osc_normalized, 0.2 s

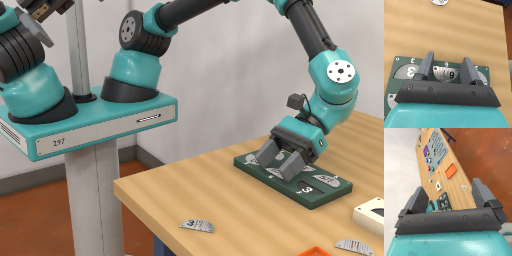R 552 -285 346, 89 1 -45, -31 -72 -63, 94. L 698 50 42, -9 -82 -57, -99 11 0, 57. Camera 1185 -572 428, -71 60 -37, 64 77 1

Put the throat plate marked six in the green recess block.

[0.000, -0.001, 0.000, 0.000, 0.000, 0.000, -1.00, 0.000, -0.001, 0.000, 0.000, 0.000, 0.000, 0.03]
